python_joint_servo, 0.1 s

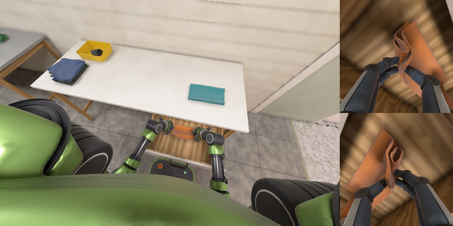R joints -9 -22 119 29 -61 136, 377 -118 763, 7 6 -100, -68 -73 -9, 2, tips 0 -15 145, 12 4 147, -12 4 147. L joints -16 -22 119 24 -58 145, 377 90 764, 7 -7 -100, 70 -71 10, 1, tips 0 16 144, 12 -2 146, -12 -2 146. Torso joints 596. Base. Camera 95 15 1583, 47 11 -88, 22 -97 0
right.servo_j([-0.160, -0.391, 2.078, 0.514, -1.070, 2.376])
right.gripper.move(0.002)
right.move_thumb(0.000, -0.015, 0.145)
right.move_index(0.012, 0.004, 0.147)
right.move_middle(-0.012, 0.004, 0.147)
left.servo_j([-0.276, -0.379, 2.073, 0.426, -1.011, 2.524])
left.gripper.move(0.001)
left.move_thumb(0.000, 0.016, 0.144)
left.move_index(0.012, -0.002, 0.146)
left.move_middle(-0.012, -0.002, 0.146)
torso.move(0.596)
base.move(0.000, 0.000, 0.000)

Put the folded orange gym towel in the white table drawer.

right.servo_j([-0.158, -0.442, 2.062, 0.551, -1.005, 2.332])
right.gripper.move(0.000)
right.move_thumb(0.000, 0.002, 0.138)
right.move_index(0.012, -0.011, 0.140)
right.move_middle(-0.012, -0.009, 0.141)
left.servo_j([-0.286, -0.432, 2.056, 0.454, -0.930, 2.493])
left.gripper.move(0.000)
left.move_thumb(0.000, 0.003, 0.139)
left.move_index(0.012, 0.011, 0.140)
left.move_middle(-0.012, 0.009, 0.140)
